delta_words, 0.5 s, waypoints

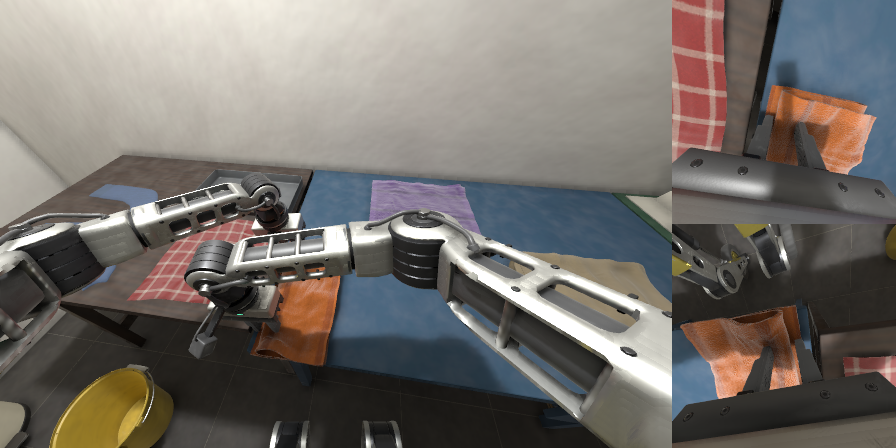R -144 476 179, 14 99 -2, -98 14 10, 30. L -118 475 376, 16 98 9, 98 -15 -11, 30. Base. Head 0 45. Camera 1288, 0 71 71, 100 0 0

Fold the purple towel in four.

R left 22 up 13 away 3 tipaway 1 tipleft 5 open 3 L left 23 up 13 away 2 tipaway 1 ccw 1 tipleft 5 open 3 B500500500 E500500
